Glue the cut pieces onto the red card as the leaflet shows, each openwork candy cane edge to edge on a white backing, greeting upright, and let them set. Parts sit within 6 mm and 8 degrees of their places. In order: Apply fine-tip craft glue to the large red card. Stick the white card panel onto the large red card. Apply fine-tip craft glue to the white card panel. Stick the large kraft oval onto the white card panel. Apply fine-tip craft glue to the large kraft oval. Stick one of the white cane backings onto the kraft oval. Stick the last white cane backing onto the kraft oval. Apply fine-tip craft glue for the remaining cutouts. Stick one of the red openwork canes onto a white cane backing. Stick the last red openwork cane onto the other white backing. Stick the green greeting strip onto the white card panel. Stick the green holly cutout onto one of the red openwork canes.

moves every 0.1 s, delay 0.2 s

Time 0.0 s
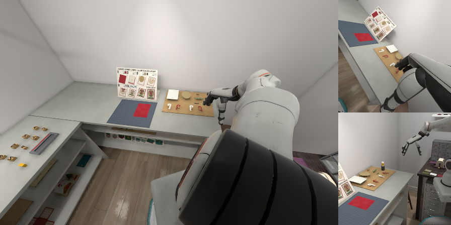C547 R563622369500600500471500596136t521485675i530648677m506649678r482650673l460647646e517537259

hold
B504501500
B514502500
B527504500
B539505500
B550507500
B557508500
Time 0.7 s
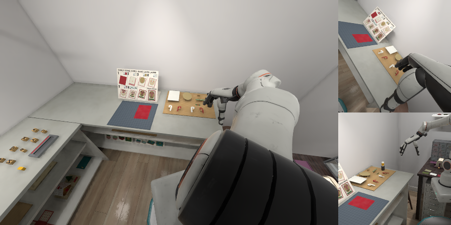C547 R563621370500600501471499596136t521484675i530648677m506649678r482650673l460647646e517537258

B561508500
B561508500
B558508500
B552507499
B542506499
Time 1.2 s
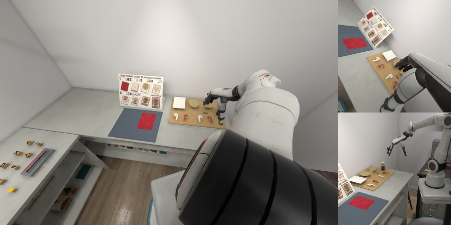C547 R563622369500600500471500596136t521484675i530648677m506649678r482650673l460647646e518537256

B532504500
B519502500
hold
hold
hold
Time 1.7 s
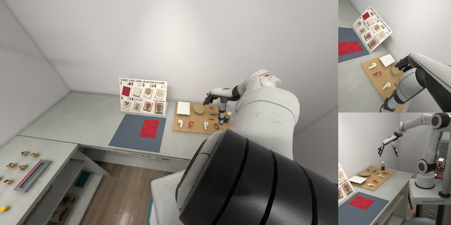C547 R563622369501600500471501596136t521484675i530648677m506649678r482650673l460647646e517537258

hold
hold
Ri499500500m500495500r500499500
Ri496500500m500466495r500478502l501493503
Ri494500500m501428470r501439488l503462509
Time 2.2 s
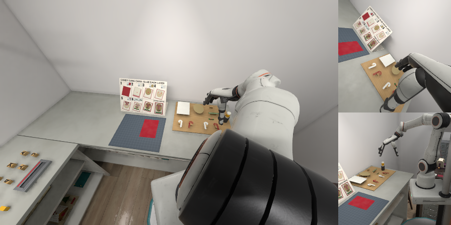C547 R563622369500600500471500596136t521484675i530648677m506649678r482650673l460647646e517537259

Ri493500499m502428443r503414448l509419487
R500499500m503456440r503436425l509418448
Rm502484465r502474439l505453435
R500500500m501496488r501497473l501491459
Rm500498493l501503483
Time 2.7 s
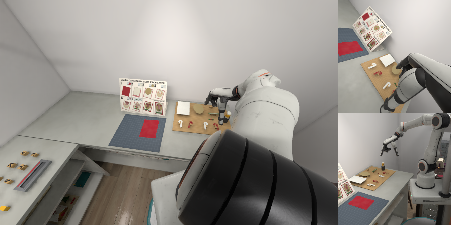C547 R563621369500600500471500596099t521484675i522644678m508565616r485557609l469555615e517537259

Rt500501500i499500500r501500497l501502493
R501499501t500507501i500494500
R503498502500499500500t500512501i500490500
R506499504500498500500t500515501i500489500
R509500506500498500500t500513500i500490499
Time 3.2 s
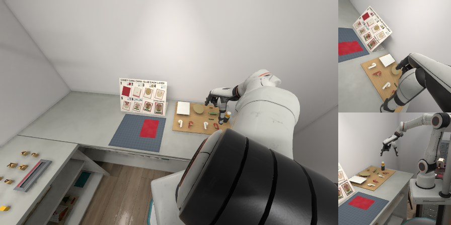C547 R564621370500600500471500596090t522489676i521638679m508562606r486557594l470555585e517537259

R513502509500497500500t500513500i500489500
R516503512500496500500t500512500i500489500
R520505515500495500500t500513500i500487500
R523506517500494500500t500511500i500488500
R526508519500493500500t500510500i500488500
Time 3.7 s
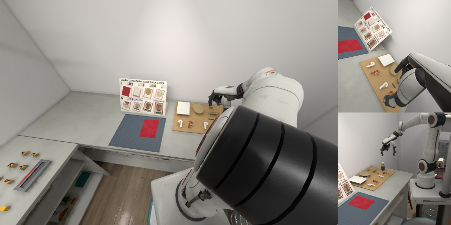C547 R570622374500600500465500594059t522511677i521620678m508562606r486557593l470555585e522535266

R528509520501493500500t500510500i500488500
R527510520501493500500t500509500i500495500
R527511521500493499500t500509500i500495500
R527512520500493499500t500504499i500493499m500500499
R527512519501493500500t500499500i500499500
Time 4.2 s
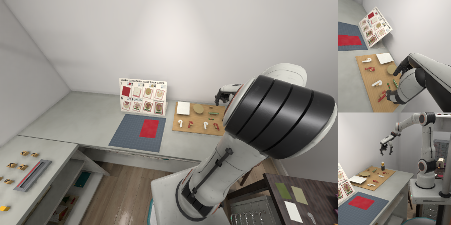C547 R584627385500600500452500588035t522527677i522605678m508562606r486557593l470555585e536536283

R527513519501493500500t500502500i500498500
R526514519501493499500t500514498i501487498m500500498r499501498l500500498
R526515519501493499500t499500500i499500500m500500501r499500500l501500500
R525516518500493500500t500502500i500498500m500500501
R524518518500494500500t500495501i499506501l500500501
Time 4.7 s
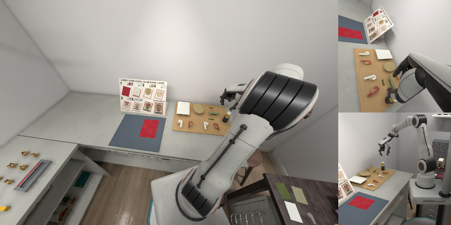C547 R598634395500600500442500581025t522533676i522598678m509562604r486557593l470556584e553542300

R523519518501494499500
R522520516501494499500
R521521515501495499500
R517521512501496499500l501500500
R513521510501496500500
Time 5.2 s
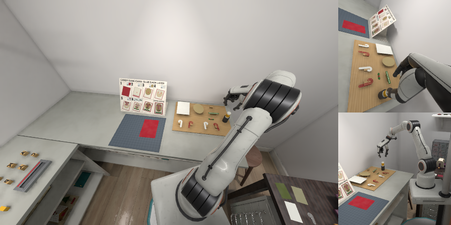C547 R611644405500600499432500573027t521533676i522600678m509562605r485557593l469555585e567555314

R509519506
R506518504500498499500
R503513502
R501511501
R500507500
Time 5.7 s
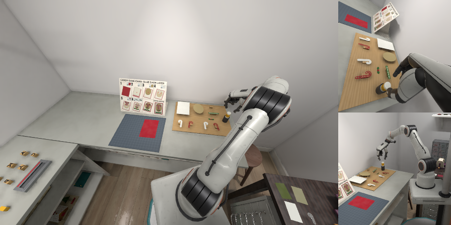C547 R618656410500600499427500568027t521532676i522600678m509562605r485557593l470555585e575565321

R500505499
hold
R499500499
hold
hold
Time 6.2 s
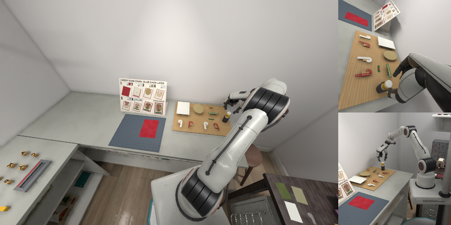C547 R619660411500600499427501568027t521532676i522600678m509562605r485557593l470555585e576567322

hold
hold
R499498499
R499498498
R499498498
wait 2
R499504499
R499510499501500500500
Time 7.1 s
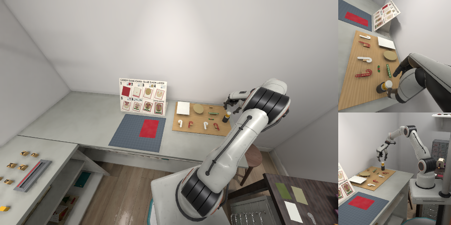C547 R619659411500600499427501568027t521532676i522600678m509562605r485557593l470555585e576567322

R499518498
R500522497
R499519497
R499511498t500502500i500498500
Rt500508500i500492500
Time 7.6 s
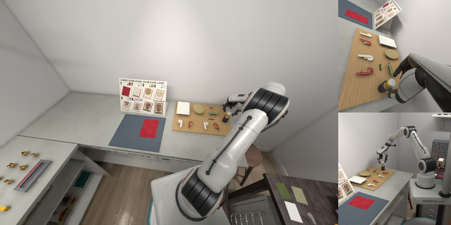C547 R619667410500600500427500568027t521532676i522600678m509562605r485557593l470555585e577568323

R500501499t500511500i500489500
Rt500511500i500488500
Rt500509500i500495500
Rt500499500
Rt500502499i500495498m500500499r500501499l500500499
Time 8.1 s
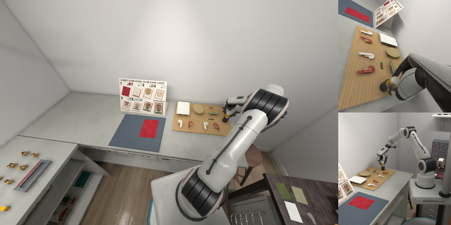C547 R619670410500600500427500568014t522541676i522591678m509562605r485557593l470555585e578569323

Rt500506498i501491497m500500495r500500496l501500496
R499498499t501509497i501491497
R499492499t501511497i501491498m500500495r500500496l501501496
R499485499m500500496r500501496l501501496
R499474500m500500496r500501496
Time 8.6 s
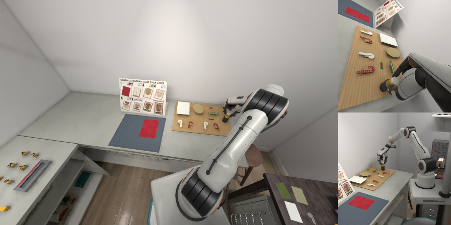C547 R619670410500600500427500568012t521541677i522588678m509562601r486557590l470556581e578569323

R498466499m500500496r500501496l501501497
R490465499500499500500m500500496r500501496l500501497
R478470499500498500500m500500496r500501496l500501497
R461475498500496500500m500500496r500501496l500501497
R446479498500494501500m500501496l500501497
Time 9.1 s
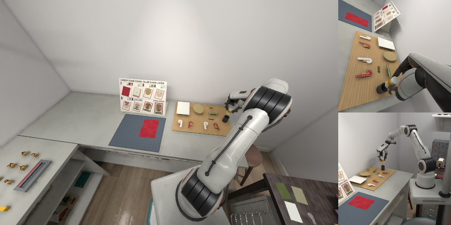C547 R617656410500600501427500568012t521542676i522588678m509562595r486558584l470558576e574564320

R438484497499494501500m500501497r499502498l500501498
R435488497499494500500
R434491497500493500500
R434494497500493501500m500501499r500502499
R432496497499493502500
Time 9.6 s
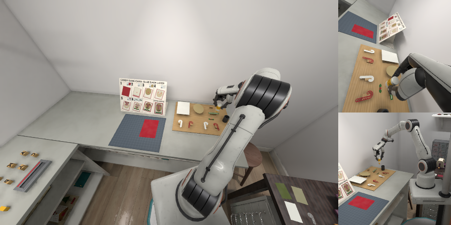C547 R589647409501600501421500561012t521542676i522588678m509563590r486560580l469559572e559551314

R433497497499493501500
R433499497500493501500
R433500497500494501500
R434502497500494501500
R432503497500493502500
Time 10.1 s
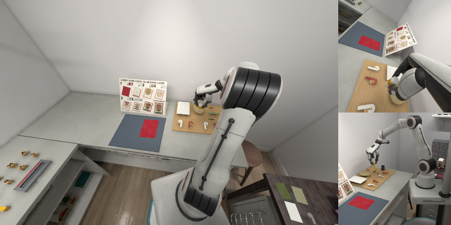C547 R553645408501600500413501550013t521542676i522588678m509564589r486561579l469559572e544543308

R435505497501493501500
R434506497501494501500
R435508497500494501500
R434510497500493502500
R435513497501493502500
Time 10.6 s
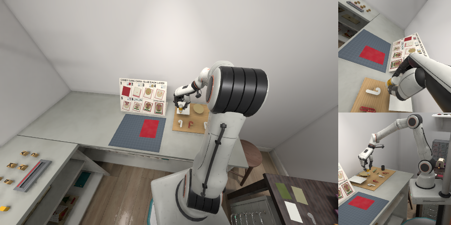C547 R517647406502600500408501539013t521542676i522588678m509564589r486561579l469559572e534541305

R436515497501494501500
R439520498501494501500
R445523498501495502500
R458526498501496502500
R472525499501497502500
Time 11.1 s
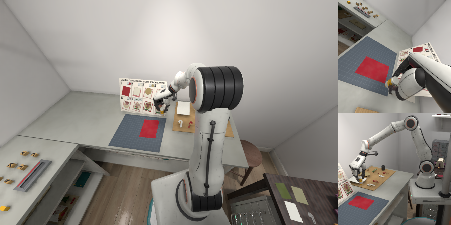C547 R482655405502600499404502527013t521542676i522588678m509564589r486561579l469559572e525543311

R485520499
R495513499
R500506500
R501502500
hold
